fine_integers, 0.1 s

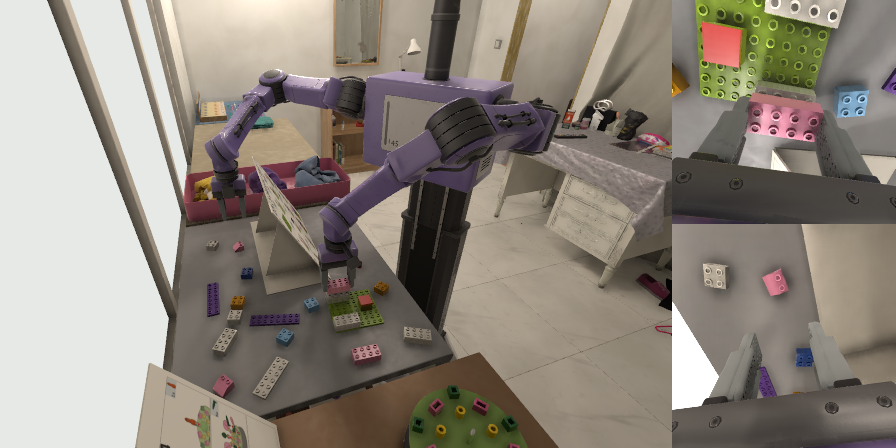R 441 -420 153, 0 0 -100, -82 58 0, 47. L 392 -36 62, 1 0 -100, 82 -57 0, 62. Base. Camera 904 400 667, -64 -56 -53, -65 76 0
44078,-42030,15287,14460,-27886,47,4703,39197,-3600,6201,-27870,-14497,-109,6242,0,0,0

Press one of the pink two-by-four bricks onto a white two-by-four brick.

44086,-42012,15299,14463,-27883,56,4703,39172,-3599,6045,-27869,-14517,-94,5250,0,0,3
